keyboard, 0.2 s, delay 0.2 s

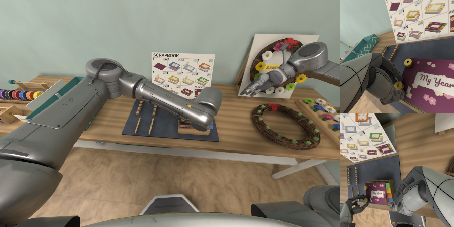R 346 331 429, -83 35 -43, 5 82 57, 5, tips 16 35 135, 17 66 135, 7 47 80, -11 44 71. L 67 464 379, 0 100 0, 69 0 -72, 20, tips 15 -31 134, 26 -67 136, 7 -68 136, -11 -44 71. Base. Head -3 48. Camera 565, 0 75 67, 100 0 0

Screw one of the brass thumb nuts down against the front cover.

L> e18 x17 thumb 1 -12 -3 index -1 0 -2 middle -1 5 -2
